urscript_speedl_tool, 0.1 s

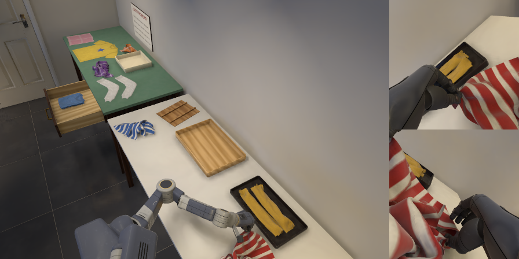R 317 1328 498, 49 85 20, 79 -52 32, 31, tips 15 24 124, 21 70 125, 4 69 125, -13 70 122, -28 72 109. L 258 1252 688, 15 99 8, -89 17 -42, 0, tips 14 -43 126, 22 -48 125, 3 -54 127, -13 -47 122, -27 -48 109. Base. Camera 2159, 0 66 75, 100 0 0

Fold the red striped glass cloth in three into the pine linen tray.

speedl(in_tool([0.000, 0.002, 0.018, 0.00, 0.00, 0.00]), a=5) # right
rq_move(173) # right
set_thumb([0.000, 0.000, 0.000]) # right
set_index([0.000, 0.000, 0.000]) # right
set_middle([0.000, 0.000, 0.000]) # right
set_ring([0.000, 0.000, 0.000]) # right
set_little([0.000, 0.000, 0.000]) # right
speedl(in_tool([0.000, 0.000, 0.000, 0.00, 0.00, 0.00]), a=5) # left
rq_move(255) # left
set_thumb([0.000, 0.000, 0.000]) # left
set_index([0.000, 0.000, 0.000]) # left
set_middle([0.000, 0.000, 0.000]) # left
set_ring([0.000, 0.000, 0.000]) # left
set_little([0.000, 0.000, 0.000]) # left
set_base([0.000, 0.000, 0.00])
